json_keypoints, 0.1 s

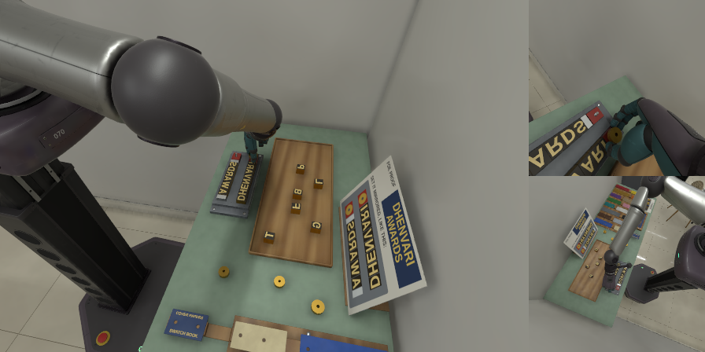R 383 294 50, 1 -2 -100, -39 92 -2, 27, tips 16 26 124, 23 68 126, 7 68 126, -10 41 66, -22 40 59. Base. Camera 546 -294 610, -14 67 -73, 98 22 1
{"arm": {"points": [382.3, 296.1, 169.7, 392.4, 272.3, 50.2, 373.9, 315.2, 49.2], "thumb": [15.6, 25.9, 124.3], "index": [23.5, 67.5, 125.9], "middle": [6.6, 67.9, 125.5], "ring": [-10.0, 40.5, 66.0], "little": [-21.7, 39.5, 59.0]}, "base": [0.0, 0.0, 0.000]}

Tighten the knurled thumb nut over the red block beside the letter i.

{"arm": {"points": [386.4, 295.9, 171.4, 398.6, 281.2, 51.3, 373.6, 310.6, 51.4], "thumb": [15.2, 30.0, 124.3], "index": [23.5, 60.7, 125.8], "middle": [6.6, 62.5, 125.5], "ring": [-10.1, 40.3, 65.3], "little": [-21.5, 39.5, 58.7]}, "base": [0.1, 0.0, 0.000]}
